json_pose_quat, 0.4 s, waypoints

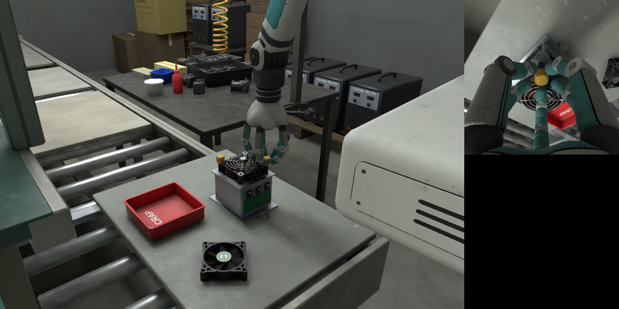R 588 -175 145, 0 0 -100, 26 97 0, 30, tips 0 -23 147, 21 -7 147, 13 19 146, -14 18 147, -22 -7 147. Base. Camera 28 453 566, 66 -60 -44, -68 -73 -1
{"arm": {"position": [0.588, -0.175, 0.145], "rotation": [0.001, -0.130, -0.991, -0.001], "gripper": 0.030, "thumb": [0.000, -0.023, 0.147], "index": [0.021, -0.007, 0.147], "middle": [0.013, 0.019, 0.146], "ring": [-0.014, 0.018, 0.147], "little": [-0.022, -0.007, 0.147]}, "base": [0.000, 0.000, 0.000]}

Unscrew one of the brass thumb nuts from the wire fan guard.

{"arm": {"position": [0.589, -0.175, 0.145], "rotation": [0.001, -0.522, -0.853, -0.001], "thumb": [0.000, -0.023, 0.146], "index": [0.021, -0.008, 0.146], "ring": [-0.014, 0.019, 0.147]}}
